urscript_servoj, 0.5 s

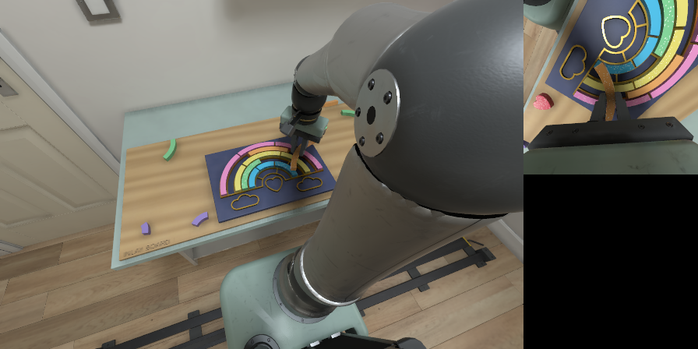R joints 36 -4 19 127 1 57 29, 359 -93 875, 0 -1 -100, 73 68 -1, 16. Torso joints 333. Base. Head -17 55. Camera 2 129 1333, 55 -17 -82, -30 -96 0
servoj([0.6271, -0.0763, 0.3338, 2.2246, 0.0195, 0.9895, 0.5126])
rq_move(219)
set_torso([0.333])
set_base([0.000, 0.000, 0.0000])
set_head([-0.3005, 0.9631])

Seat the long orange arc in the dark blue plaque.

servoj([0.4157, -0.1065, 0.5405, 2.2501, 0.0595, 0.9815, 0.6816])
rq_move(255)
set_base([0.000, 0.000, -0.0001])
set_head([-0.3023, 0.9631])
